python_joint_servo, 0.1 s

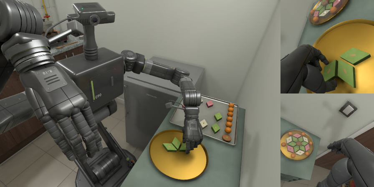R joints 121 55 -60 94 -94 113 -144, 424 -321 398, 0 0 -100, 100 0 0, 96, tips 15 -12 123, 21 106 124, 4 106 125, -13 107 122, -28 104 102. L joints 70 41 -66 101 71 -65 6, 510 100 21, 0 0 -100, -65 76 0, 28, tips 15 -17 125, 15 -76 125, 6 -44 74, -10 -40 65, -22 -39 59. Torso joints 277. Base. Camera 669 -420 655, -53 63 -57, 76 66 2
right.servo_j([2.106, 0.965, -1.039, 1.633, -1.649, 1.972, -2.516])
right.gripper.move(0.096)
right.move_thumb(0.015, -0.012, 0.123)
right.move_index(0.021, 0.106, 0.124)
right.move_middle(0.004, 0.106, 0.125)
right.move_ring(-0.013, 0.107, 0.122)
right.move_little(-0.028, 0.104, 0.102)
left.servo_j([1.220, 0.713, -1.146, 1.770, 1.233, -1.126, 0.111])
left.gripper.move(0.028)
left.move_thumb(0.015, -0.017, 0.125)
left.move_index(0.015, -0.076, 0.125)
left.move_middle(0.006, -0.044, 0.074)
left.move_ring(-0.010, -0.040, 0.065)
left.move_little(-0.022, -0.039, 0.059)
torso.move(0.277)
base.move(0.000, 0.000, 0.000)

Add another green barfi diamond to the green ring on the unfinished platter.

right.servo_j([2.106, 0.966, -1.039, 1.634, -1.648, 1.973, -2.515])
left.servo_j([1.234, 0.714, -1.138, 1.777, 1.244, -1.143, 0.116])
left.move_middle(0.006, -0.044, 0.073)
left.move_ring(-0.010, -0.040, 0.066)
left.move_little(-0.021, -0.039, 0.058)
